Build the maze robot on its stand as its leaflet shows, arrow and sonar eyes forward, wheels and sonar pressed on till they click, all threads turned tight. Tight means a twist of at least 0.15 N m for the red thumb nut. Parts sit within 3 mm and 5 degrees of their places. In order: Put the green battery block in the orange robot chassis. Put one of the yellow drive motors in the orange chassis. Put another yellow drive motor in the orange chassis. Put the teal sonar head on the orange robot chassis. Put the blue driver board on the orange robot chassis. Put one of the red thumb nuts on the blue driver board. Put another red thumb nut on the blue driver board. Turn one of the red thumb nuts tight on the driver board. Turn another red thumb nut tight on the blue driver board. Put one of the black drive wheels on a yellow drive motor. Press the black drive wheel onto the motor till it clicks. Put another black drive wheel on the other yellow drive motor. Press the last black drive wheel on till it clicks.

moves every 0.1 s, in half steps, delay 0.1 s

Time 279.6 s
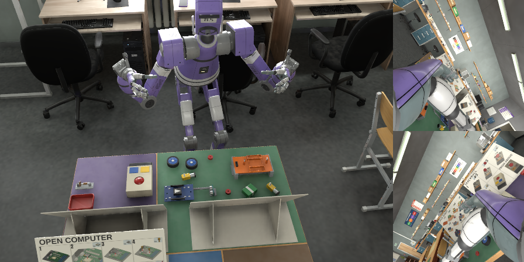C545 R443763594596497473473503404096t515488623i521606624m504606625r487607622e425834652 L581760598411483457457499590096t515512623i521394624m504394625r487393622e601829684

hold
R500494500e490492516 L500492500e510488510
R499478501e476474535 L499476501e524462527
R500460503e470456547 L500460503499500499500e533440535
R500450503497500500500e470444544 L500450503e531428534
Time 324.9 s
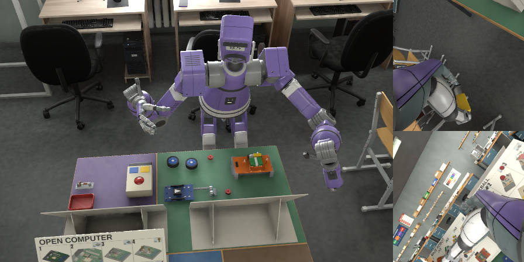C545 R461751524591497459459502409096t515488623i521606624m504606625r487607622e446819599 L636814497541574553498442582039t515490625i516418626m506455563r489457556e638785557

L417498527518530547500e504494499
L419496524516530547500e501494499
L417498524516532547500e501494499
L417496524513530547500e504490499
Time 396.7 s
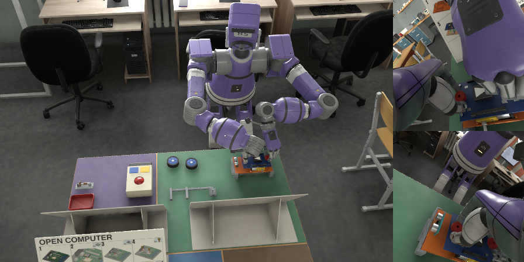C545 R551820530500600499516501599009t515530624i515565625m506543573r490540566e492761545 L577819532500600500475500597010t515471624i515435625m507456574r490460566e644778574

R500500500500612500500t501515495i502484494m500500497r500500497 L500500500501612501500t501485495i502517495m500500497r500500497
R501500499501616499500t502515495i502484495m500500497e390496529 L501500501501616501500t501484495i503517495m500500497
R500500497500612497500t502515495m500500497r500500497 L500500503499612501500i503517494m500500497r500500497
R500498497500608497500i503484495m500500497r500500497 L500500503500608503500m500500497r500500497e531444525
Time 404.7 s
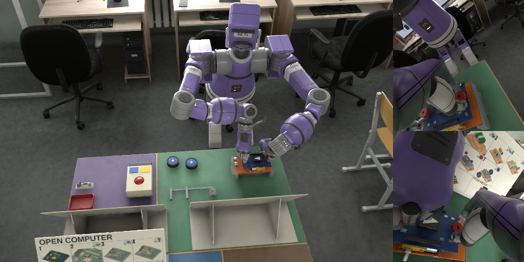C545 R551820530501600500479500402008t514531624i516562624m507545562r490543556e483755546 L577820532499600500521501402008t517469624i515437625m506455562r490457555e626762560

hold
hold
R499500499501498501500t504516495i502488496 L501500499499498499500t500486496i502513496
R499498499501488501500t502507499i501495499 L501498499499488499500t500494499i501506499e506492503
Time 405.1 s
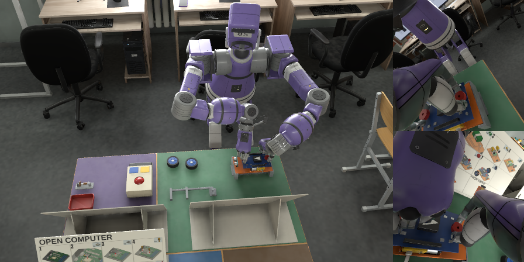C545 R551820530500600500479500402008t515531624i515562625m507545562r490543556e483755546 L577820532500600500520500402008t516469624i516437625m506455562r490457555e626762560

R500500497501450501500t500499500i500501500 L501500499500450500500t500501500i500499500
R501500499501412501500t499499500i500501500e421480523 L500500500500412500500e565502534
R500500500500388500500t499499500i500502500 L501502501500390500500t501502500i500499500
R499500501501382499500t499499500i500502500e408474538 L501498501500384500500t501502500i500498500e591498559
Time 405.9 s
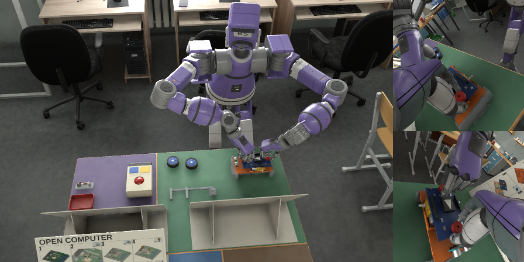C545 R551820530498600500585501447013t515527624i515566625m507545563r490543557e462744555 L577820532501600500599500486013t516473624i516434625m506456563r490457556e651760577

R500498497500438497500m500499504 L501498501499438501500m500501509r500501506
R501498496500442497500t500499500e500520497 L500498500500442500500t499501500i499499500m500500505r500501505
R501498496501438499500e489562497 L500500500500438500500m500499504r500501504
R500500500501428501500i500501500m500500502r500500502e494592494 L500502500500430500500m500500502r500501504
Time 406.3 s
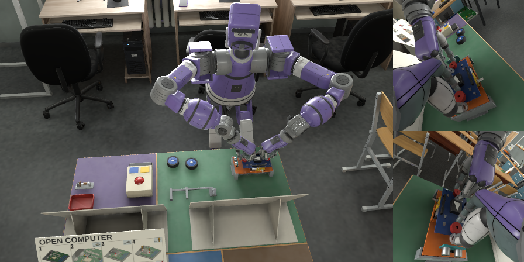C545 R551820530499600500599501488014t515526624i515566625m507544567r490541560e462746554 L577820532501600500595499530014t515474624i515432625m506457571r490459563e657756583

R499500501500422500500m500500505r500500504 L500500500500424500500m500500502r500501503
R500502503501418499500m500500505r500499505 L499500501500420500500m500500502
R501498499500416497500m500499503 L500498500499416501500
R501502499500414500500m499500502 L500500500499412501500
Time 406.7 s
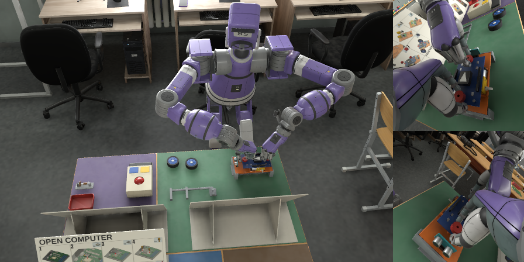C545 R551820530500600500590500544015t515526624i515568625m507543572r490540565e467759551 L577820533501600501565499576014t515474624i515432625m506457574r490460566e658756584

R500502500499404501500m499500502r500500501 L500500497500402500500
R500502500499392501500e599506472 L500500497499392499500
R501500499500384500500m500500501e610490474 L499500499499384499500
R501500499499384501500 L499498499499384499500
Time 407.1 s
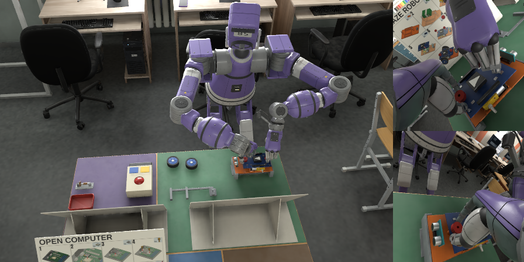C545 R551820530501600500538499593014t515526624i516568625m506543574r490540566e486761546 L577820532499600501497499600014t515474624i515432625m506457574r490460566e650761576

R500500500500420503500e578488490 L500500500499418499500
R500500500499464504500 L500500500500462497500
R499500499497492503500
hold
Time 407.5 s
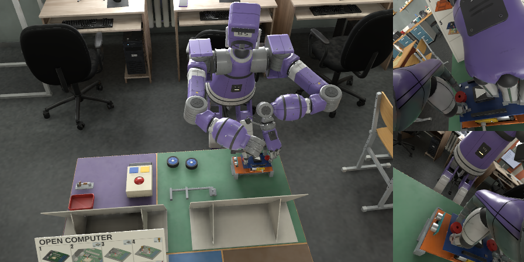C545 R551820530500600501502499600014t515526624i516568625m506543574r490540566e496760545 L577819532500600500461500592014t515474624i515432625m506457574r490460566e642764569

hold
L500500500
hold
Rt500504500i499498500 Lt500496500i500504500
R500500500500502500500t500505500i499497500 L500500500500502500500
Lt499495500i500505500
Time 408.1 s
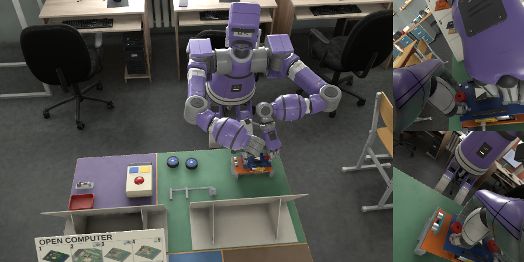C545 R551820530500600500502500600012t515528624i515567625m506543574r490540566e495759545 L577819532500600500462500592012t515472624i515434625m506457574r490460566e642764569

R500500500500502500500t500503500i500496500 L500500500500502500500t500497499
R500500500500520500500t500501500i500499500 L500500500500520500500t501491498i502509498m500499498r500500498
R500500500500562500500t501508498i501492498m500500499r500500499 L500502500500560500500t502485495i503515495m500500497r500500497e548484537
R500500500500598500500t502515495i502486496m500500497r500500497 L500500500500596500500t501483495i503517494m500500497
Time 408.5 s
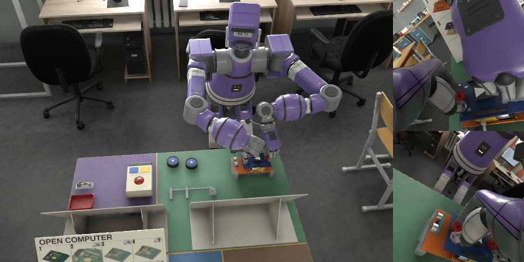C545 R551820530500600500513500599009t514530625i515565625m506543574r490540566e491760545 L577820532500600500472500596008t516470624i515436625m506456573r490460565e646763572

R500500500500614500500t503518494i503484495e395496520 L499500501501614501500t501482494i502518494m500500497r500500497
R500500500500612500500t503518494i503483494m500500497r500500497 L499500501501612501500i502517494m500500497r500500497
R500500500500598497500m500500497r500500497 L500500503500600503500m500500497e535464541
R500500500500588497500m500500497 L501500501500590503500m500500497r500500497
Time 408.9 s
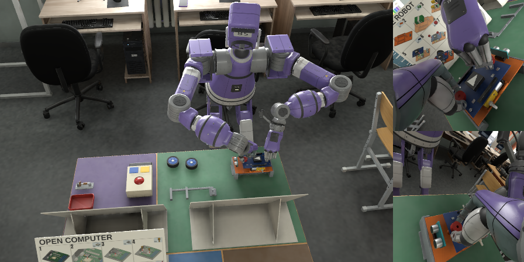C545 R551820530499600500578501562007t515532624i516563625m506543570r490540562e471759550 L577820532501600501546499589007t516469624i515437625m507456569r490460561e657757583

R499500499500584497500i502484495m500500497r500501497e442470524 L500500500500584503500
R499500499499580499500 L500502500501578501500i503518494m500500497r500499497
R500500500500580500500m500500497r500501497e469440517 L501500499501578501500
R500500500500576500500 L501500499500576500500m500500497e484502479
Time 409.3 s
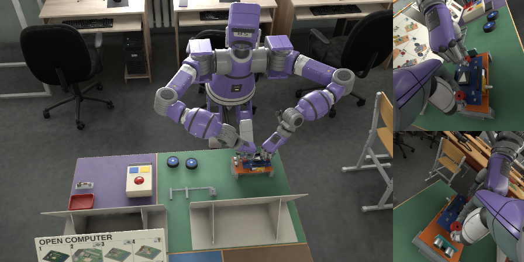C545 R551820530499600500600501508007t515532624i516564625m506543567r490541559e462750554 L577820533501600500587499549007t515468624i515437625m507456566r490459558e657754583

R500500500500570500500m500500497r500501498 L500500500499572501500m500499498r500499499
R501500501500566500500e492490506 L500500500499568501500
R501502501500566500500 L500500500501566501500
R500502500500576500500m500501499r500501499 L499502499501576499500r500499499
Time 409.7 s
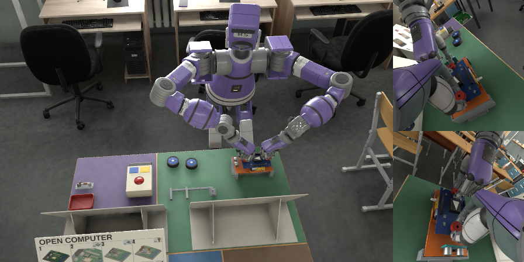C545 R551820530499600500592501460007t515532624i516563625m506543564r490542557e460746555 L577820532500600500600500501007t516468624i515437625m507455563r490458556e653757578

R501502499500586500500 L500502500500586500500e446512449
R500502497499596499500 L500502500500594500500
R500500497497608500500 L500500500499606499500
R501502496499616501500e586526462 L500502500500616497500e409504441
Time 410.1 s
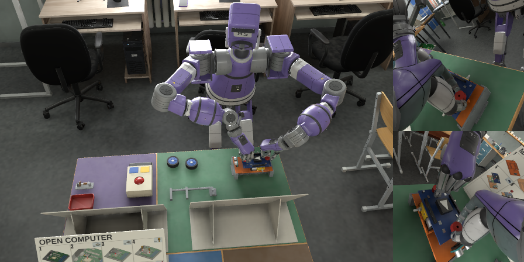C545 R551820530500600501551500414007t515532624i516563625m506544563r490543556e466753551 L577820532499600500581500442007t516468624i515437625m507455563r490457555e640760567

R503502497499616501500 L500502500500616497500
R501500499499596501500e589520473 L500500500501594499500e426492463
R500500500499554501500 L500502500501552499500
hold
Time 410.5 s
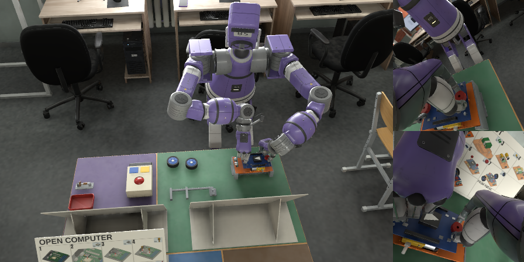C545 R551820530501600500482500402008t513531624i516562625m506544563r490543556e482757546 L577820532499600501523501403008t516469624i515437625m507455563r490457555e626759559

hold
R501500499t504515495i502488496 L501500499499498499500t501486496i503514495
R501498499501490501500t501506499i500495499 L501498499499488499500t500495499i501505499
R501498499501456501500t500499500i500501500 L503498500499450499500t500501500i500499500
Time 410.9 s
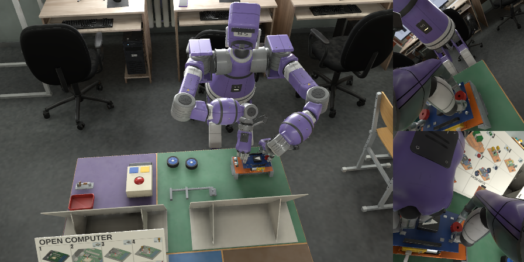C545 R551820530500600500479500402008t514531624i516563625m506544563r490543556e482756546 L577820532500600500521500402008t516469624i516437625m507455563r490457555e626759559

R501500499500422500500t500499500i500501500e431480519 L501500501500410500500t500501500e569502535
R499500499500404500500t500499500i501502500 L501500501499388501500t501502500i500499500
R497500500500398500500t499499500i500502500 L500500500499382501500t501502500i499498500e591496559
R497500500500398500500t499499500i500502500 L500500500499382501500t501502500
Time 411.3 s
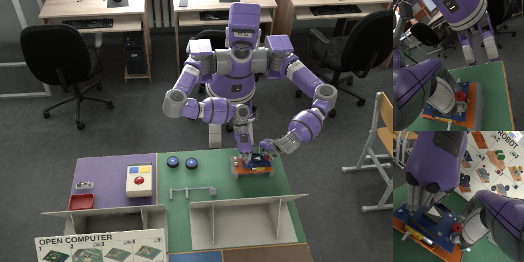C545 R551820530499600500533500406012t515528625i516565625m506544563r490543556e467753551 L577820532501600500574499433012t515472624i516435626m507455563r490457555e642759568

R497500500501400499500i500501500e449470528 L500500497500386503500i500498500e575482563
R500500500501412499500t500498500m500499503r500499502 L500500500500400503500m500500502r500501502
R499498499501424499500i499501500m500500506r500498506e493452507 L500498500500412503500i500499500r500501505e541466544
R499500499501432499500m500499507r500497507 L500498500499422501500m500500506r500502506
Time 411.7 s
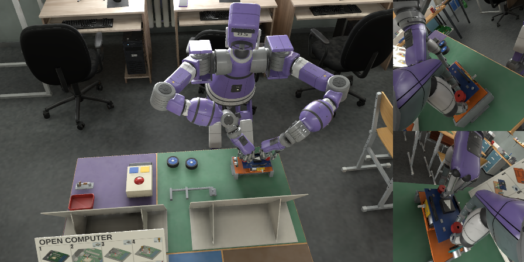C545 R551820530499600500584501446013t514526624i516566625m506544565r490542557e461746555 L577820532501600500600499502014t516473624i515433625m507455564r490458557e654754579

R499498496501436499500t501499500m500500503r500499506 L500498500499426501500m500501505
R500500497501438499500t501500500i500501500m500500502r500500504e501528496 L499500501500428500500t500501500m500500502r500501503
R501498499499438499500m500500502r500500503e496568496 L499500501501430501500m500500502r500501503e511496514
R500500500500434500500e504582493 L499500501500426500500m500500502r500500503
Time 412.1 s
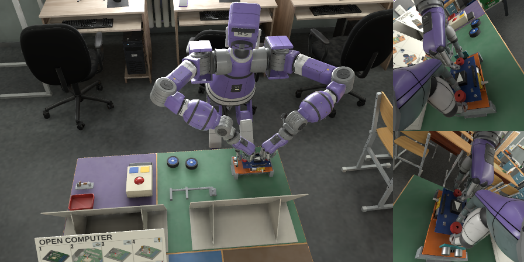C545 R551820530499600500599501488015t515526624i515568625m507543570r490541564e461749554 L577820532501600500586499552015t515474624i515432626m507456569r490459562e657749583

R500500500500428500500m500500502 L500500500500418500500r500500503
R501500501501426499500m500500502 L500498497497414500500m499500502
R500502500500416500500m500500502 L500500497497402500500m499500502
R500502500500410500500m500500502e571518472 L499500499497392500500m500500502e452526446
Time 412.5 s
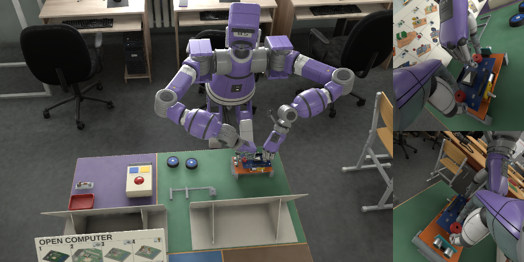C545 R551820530500600500593500538015t515526624i515568625m507543572r490540566e468760551 L577820533500600501543499590015t515474624i515432626m506456571r490460566e655755581

R500500500500436500500 L499500499500384500500m500500502
R501498499500472500500 L499498499499388499500m500500502e418520427
L500500500499422499500
R499500499 L499500501500466497500
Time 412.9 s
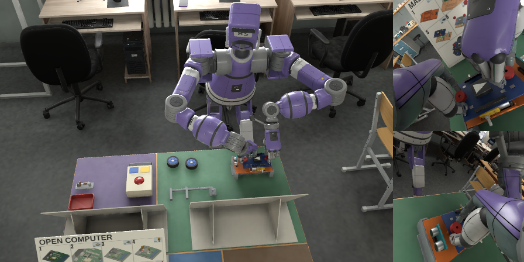C545 R551820530500600500572499569015t515526624i515568625m507543574r490540566e475761548 L577820532499600500468500595015t515474624i515432626m506457573r490460566e642759568

hold
hold
hold
hold
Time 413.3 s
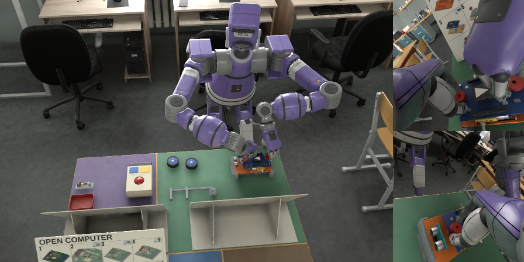C545 R551820530500600500573500569015t515526624i515568625m507543574r490540566e475761548 L577820532500600500462500592015t515474624i515432626m506457574r490460566e641759568

hold
L500500497
hold
hold
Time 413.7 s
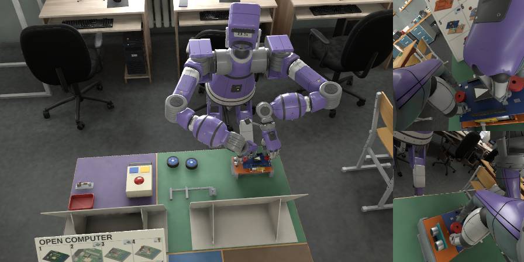C545 R551820530500600500573500569015t515526624i515568625m507543574r490540566e475761548 L577820532500600500462500592015t515474624i515432626m506457574r490460566e641759568

hold
Rt500505500i500496500 Lt499496500i500506500
R500500500500502500500 L500500500500502500500
Rt500505500i500496500
R499500501500508500500t500501500i500499500 L500500500500510500500t501498500i501504499
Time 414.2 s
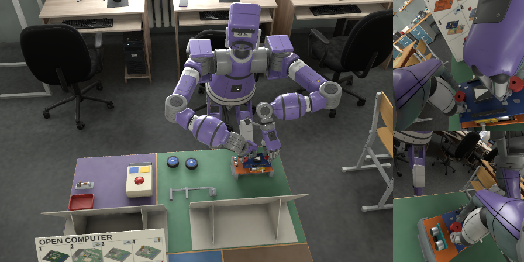C545 R551820530500600500573500568009t515530625i515565625m507543574r490540566e474761549 L577820532500600500463500593010t515471624i515436626m506457574r490460566e641759568

R499500501500542500500t501507498i501493498m500501499r500500499 L500502500500548500500t501491498i502511497m500500498r500500498
R500502500499578501500t502514496i502487496m500500497r500500497e439482524 L500502500500588500500t502484495i503517494m500500497r500500497e567480555
R500500500500596500500t502518494i502483494m500500497 L500500503500610500500t501482494i502517494m500500497
R500500500500596500500m500500497r500500497e442458527 L500500503501612501500t501481494i503518494m500500497r500500497
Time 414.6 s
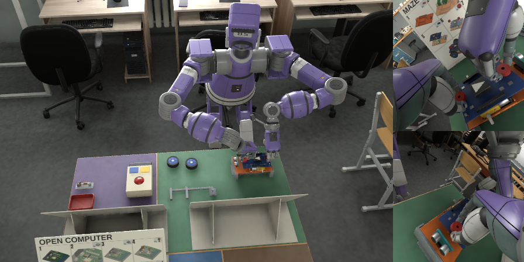C545 R551820530499600500595501530007t515532624i516564625m507543571r490540563e465758552 L577820532501600500512499599008t516470624i515438625m506456571r490460563e651756576

R500500500500588497500i502483495m500500497r500500497e463444520 L501502501501602501500m500500497r500500497e545468548
R500500500499574499500m500500497 L501500501500584503500m500500497
R500500500500568500500i503484495m500500497r500501497 L500500500500578503500t501485495i503517494m500500497r500500497e506466511
R500500500500564500500m500500497r500501497 L500502500501574501500t501486496i502516494m500500497
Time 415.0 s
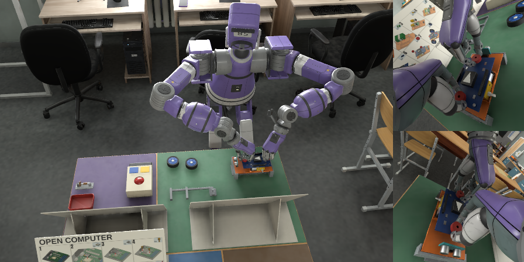C545 R551820530499600500597501474007t515532624i515563625m507543568r490540560e460748555 L577820532501600500570499572007t515469624i516438626m506456568r490460560e657750583

R500500500501562499500e503492500 L501502499501570501500t501487496i501515495m500500497r500499497
R500502500501560499500t503517494m500500497r500501498 L501502499500566500500m500500497
R500500500500564500500 L501500499500574500500t501486496i502516495e491540486
R500500500499572501500 L501502499500584500500t500485496m500499498r500499499
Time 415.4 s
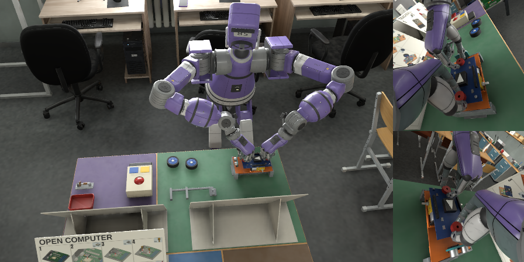C545 R551820530500600501577501436006t514532624i516563625m507544564r490542557e461749555 L577820532501600500596499529008t516470624i515438625m507456564r490459557e655751581

R501502499499580501500m500501499r500501499 L501502499501592501500
R501502499499588499500e554522474 L500502500501602501500t500487496i503515495r500499499e449528449
R501502499499598499500 L500502500500612500500t499488497i502514496
R501502499500602500500e589518467 L500502500500618500500t499490497i502512496
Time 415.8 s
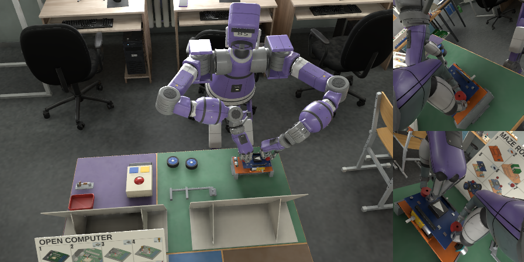C545 R551820530500600500526500403007t515531624i516563625m507544563r490543556e470754550 L577820532500600499592500461008t516470624i516438626m507455563r490458556e646758572

R501502499501598501500 L500502500501618499500
R501500499500568503500 L500502497500620497500t500491498i502511497e402500439
L500502497500614497500t500490497
L499500499500578497500t500488497i502513496
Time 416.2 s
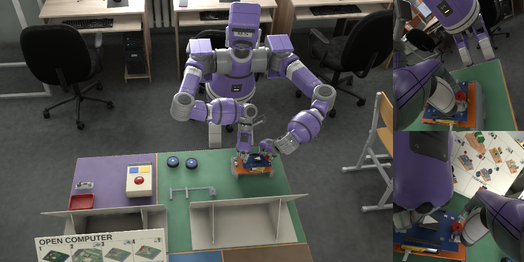C545 R551820530500600500478500402007t514531624i516563625m507544563r490543556e483757546 L577820532499600500534500406008t516470624i516437626m507455563r490457556e629759561

Rt505518495 Lt499489497
L501502499t498490497i501512496
hold
Rt504515496i501488496 Lt499492498i501509497
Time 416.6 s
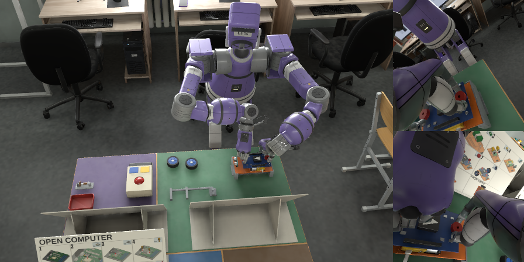C545 R551820530500600500478499402007t514531624i516563625m507544563r490543556e483757546 L577820532499600500521500402008t516470624i515437625m507455563r490457556e626759559

Rt501506499i500495499 L501500499t500497499i501504499
R501500499501492499500t499500500i500501500 L501500499500492500500t500501500i501500500
R500500500501456499500t500499500 L501500499500456500500t500501500i500499500e533496513
R500500500500414500500t500499500i501502500e422478521 L500500500500414500500t501502500i500499500
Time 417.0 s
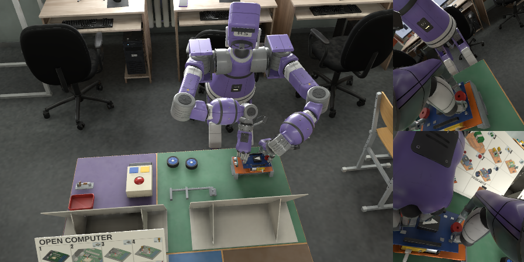C545 R551820530500600500490500401010t514529625i516564625m507544563r490543556e480756547 L577820532500600500532500405011t516471624i516436626m507455563r490457556e628759560

R497500500500388500500t500498499i500502500 L500500500500388500500t501503500i500498500
R499498501500384500500i500502500e411472538 L500498500500384500500t501504500i500497500
R499500501501392499500 L500500500501392501500t500502500
R500500500501398499500t500498500m500500501r500500501e460456523 L500498500501400501500e569486558
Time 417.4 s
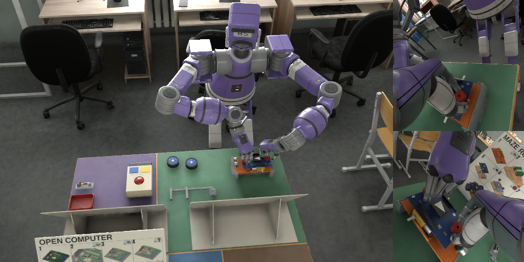C545 R551820530499600500563501422013t514527624i516566625m507544563r490543556e463751553 L577820532501600500589499455016t517474624i516433626m507455563r490457556e645758571

R500500500501410499500m500499505r500499505 L501500501500412503500t499500500m500501505r500501504
R499498499501424499500m500500506r500498506 L501500501499426501500m500502507r500501505
R500498497501436499500m500499505 L501500501499434501500i499499500m500500506r500501505e530472532
R501498496500440497500t501500500e503510497 L500500500500438500500m500500502r500501504
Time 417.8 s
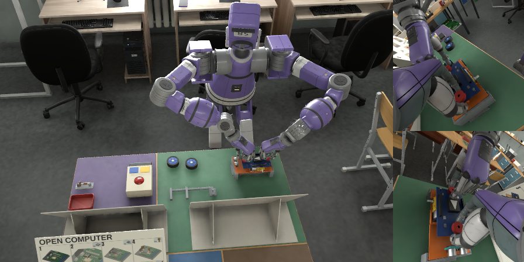C545 R551820530499600500595501468015t514526624i516567625m507544569r490541562e462742555 L577820532501600500600499509015t516475624i516433626m507457569r490459561e654754579

R500500497501438499500i499500500m499500503r500500502 L500500500500438500500i499498500m500500502r500501502
R497502500501434499500i499501500m499500503r500500503 L499502501500434500500e509466514
R500498500500430500500 L499498501500432500500r500500501e511482514
R501500501500426500500m500500502r500499502 L499500501501430501500e513516513
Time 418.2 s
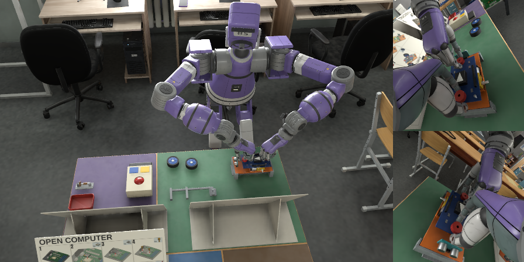C545 R551819530499600500599501513015t515526624i515568625m506543572r490541565e463751553 L577820532501600500585499553015t516475624i515431626m507457571r490460563e656748583

R501502501500418500500m500500502 L501504501500420500500i500501500m500500502r500500502
R501496499499414499500 L503500497499412499500
R501502499500404500500 L497500497499402499500m500500502r500500502
R500502497501394501500e600514470 L497498497499392501500
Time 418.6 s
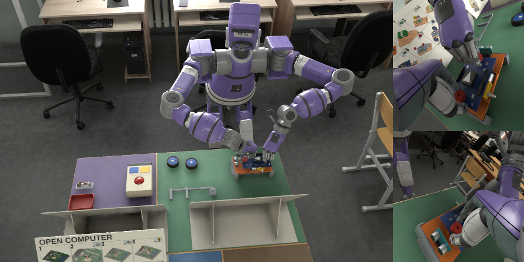C545 R551820530500600500574500568015t515526624i515568625m506543574r490540566e474758548 L577820533501600501540499592015t516475624i515432626m507457572r490460565e656754581

R501502499501386501500 L500498497497384500500
R500500500499384501500e609496481 L501500499499384499500m500499501
R500502500499410501500 L500502500500410497500t499500500
R499500499499454501500 L499500501500454497500
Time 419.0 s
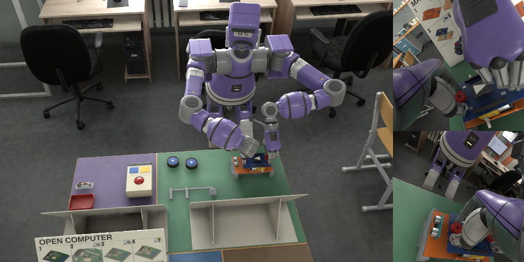C545 R551819530501600501507499600015t515526624i515568625m506543574r490540566e494759545 L577820532499600500466500594015t516475624i515432626m507457573r490459566e642760569

hold
R500500500 L500500500
Rt500499500 Li500501500
Rt500504500i500496500 Lt500496500i500506500
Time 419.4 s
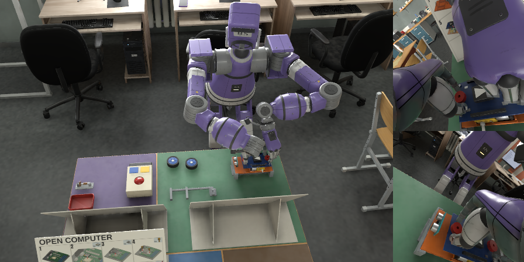C545 R551820530500600500502500600015t515526624i515568625m506543574r490540566e495759544 L577820532500600500462500592015t515475624i515432626m507456574r490459566e641760568

R500500500499502501500
R500500500i500496500 L500500500500502500500t500496500
R500500500500504500500t500503500i500496500 L500500500500504500500t501500500
R500500500500532500500t501503499i501496499 L500500500500532500500t501493498i502509497m499500499r500500499
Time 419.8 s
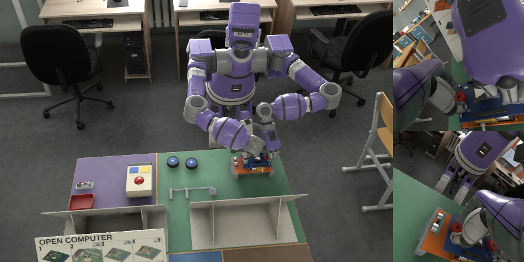C545 R551820530500600500504500600010t515529624i515565625m506543574r490540566e495759544 L577820532500600500463500593010t515472624i515436626m507456574r490459566e641760568

R500502500500574500500t501510498i501489497m500500498r500501498e435500506 L500500500500574500500t501486496i502516495m500500497r500500497e557482545
R500502500500604500500t502516495i503484494m500500497r500500497 L501500501500604500500t501482494i503518493
R499500499500616500500t502516495m500500497e393492523 L500500503500616500500t501483495i503517494m500500497r500500497
R499500499500610500500t502517495i502483495m500500497r500500497 L500500503501610501500i503518494m500500497r500500497e550468555
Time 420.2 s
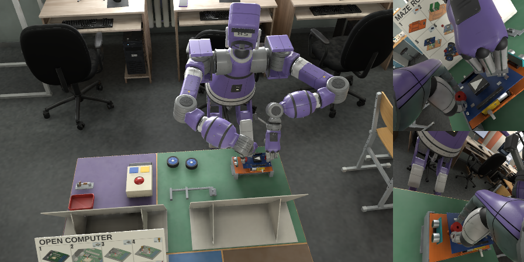C545 R551820530499600500563501578007t514531624i517563625m506543571r490540563e479758547 L577820532501600500526499597008t516470624i515438625m507456571r490459563e654756579

R499500499500594497500m500500497r500500497 L501500501501594501500m500500497
R500500500500584497500t503516495i502483494m500500497 L503500500501584501500t500484495m500500497r500500497e510466516
R499500499499578499500m500500497r500501497 L501502499500576503500
R499500499499576499500e460454520 L501500499500574503500t500486496i503517494m500500497r500499497
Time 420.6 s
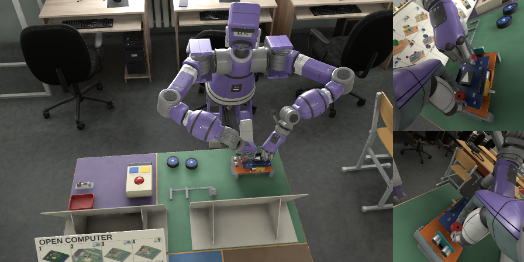C545 R551820530499600500596501526007t514531624i516563625m506543567r490540560e465754552 L577820532501600500578499563008t516470624i515438625m507456567r490459559e657750583

R499502499499572499500m500500497r500501497 L501500499501570501500t500487496i503516494m500500497e490494487
R499500499500570500500 L501500499500570500500i503515495m500500497r500499498
R500500500500566500500e499452507 L501500499500566500500t499488496m500499498r500499499
R499502501500562500500m500501498r500501499e497480506 L500502500503564500500t499487496i502516494m500499498
